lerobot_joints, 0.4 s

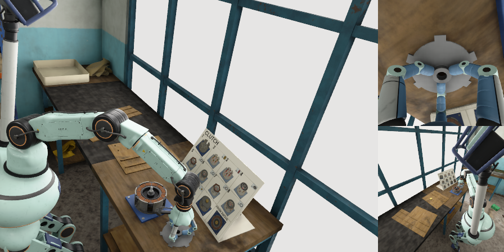R joints 53 58 56 8 61 -86, 374 -531 2, -1 0 -100, 87 50 -1, 30, tips 0 -23 131, 22 12 131, -19 11 131. Torso joints 240. Base. Camera -154 -1129 922, 56 68 -48, 81 -56 15
{"j1.pos": 52.7, "j2.pos": 58.2, "j3.pos": 56.2, "j4.pos": 8.3, "j5.pos": 60.6, "j6.pos": -86.3, "grip.pos": 21, "thumb_x.pos": 0.0, "thumb_y.pos": -22.7, "thumb_z.pos": 131.4, "index_x.pos": 21.7, "index_y.pos": 12.3, "index_z.pos": 131.4, "middle_x.pos": -18.6, "middle_y.pos": 11.0, "middle_z.pos": 131.2, "t1.pos": 240.4, "forward.pos": 0.0, "left.pos": 0.0, "turn_left.pos": 0.0}

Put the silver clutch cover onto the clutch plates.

{"j1.pos": 52.9, "j2.pos": 56.6, "j3.pos": 56.3, "j4.pos": 8.3, "j5.pos": 62.1, "j6.pos": -86.4, "grip.pos": 11, "thumb_x.pos": 0.0, "thumb_y.pos": -10.7, "thumb_z.pos": 124.5, "index_x.pos": 3.7, "index_y.pos": 2.3, "index_z.pos": 119.4, "middle_x.pos": -1.6, "middle_y.pos": 0.9, "middle_z.pos": 119.3, "t1.pos": 240.4, "forward.pos": 0.0, "left.pos": 0.2, "turn_left.pos": 0.0}
